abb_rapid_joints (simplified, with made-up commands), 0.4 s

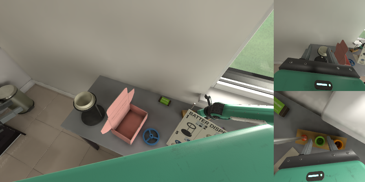R joints 26 72 -79 93 -146 23 49, 436 -510 49, 40 3 -91, 9 -100 1, 52. L joints -23 37 32 120 -77 54 -54, 473 411 415, 75 -62 -23, -64 -77 -1, 52. Torso joints 886. Base. Head -12 54. Camera 124 -16 868, 58 -12 -81, -21 -98 0
T_ROB_R: MoveAbsJ [25.6,72.2,-78.6,92.7,-145.6,22.9,49.4], v10, fine, tool0;
T_ROB_R: g_MoveTo 51.9;
T_ROB_L: MoveAbsJ [-23.1,37.4,32.1,119.8,-77.5,53.7,-54.0], v10, fine, tool0;
T_ROB_L: g_MoveTo 51.8;
Set_torso [886.4];
Set_base [0.0,0.0,0.0];
Set_head [-11.9,53.9];

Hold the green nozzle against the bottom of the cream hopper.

T_ROB_R: MoveAbsJ [25.6,72.1,-78.6,92.6,-145.4,22.9,49.3], v10, fine, tool0;
T_ROB_R: g_MoveTo 11.9;
Set_base [0.0,0.1,0.0];
